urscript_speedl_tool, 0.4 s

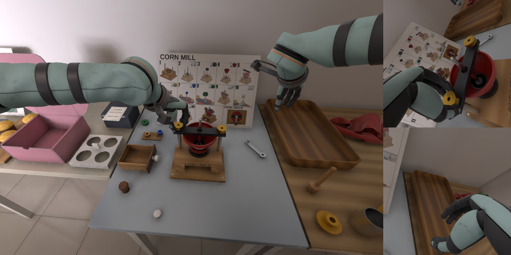R 283 297 415, 0 100 0, 85 0 53, 34, tips 13 16 104, 20 63 105, 5 63 105. L -40 325 352, -1 100 0, -64 -1 -77, 21, tips 13 -24 104, 20 -57 105, 5 -57 105. Base. Camera 499, 0 69 73, 100 0 0

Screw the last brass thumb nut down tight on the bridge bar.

speedl(in_tool([0.000, 0.000, 0.000, 0.00, 0.00, 0.00]), a=5) # right
rq_move(146) # right
set_thumb([0.000, 0.000, 0.000]) # right
set_index([0.000, 0.000, 0.000]) # right
set_middle([0.000, 0.000, 0.000]) # right
speedl(in_tool([0.000, -0.001, 0.000, 0.01, -0.02, 1.89]), a=5) # left
rq_move(235) # left
set_thumb([0.001, -0.006, -0.002]) # left
set_index([0.000, 0.000, 0.000]) # left
set_middle([0.000, 0.003, -0.001]) # left
set_base([0.000, 0.000, 0.000])
